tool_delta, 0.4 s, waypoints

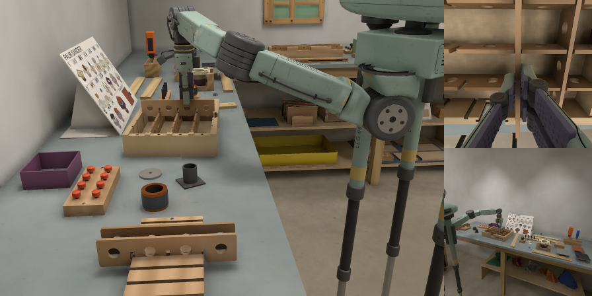R -118 344 1262, 0 100 0, 1 0 100, 5. Base. Camera 455, -1 38 93, 100 1 0

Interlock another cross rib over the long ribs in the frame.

R500500532500500500495 B500500500
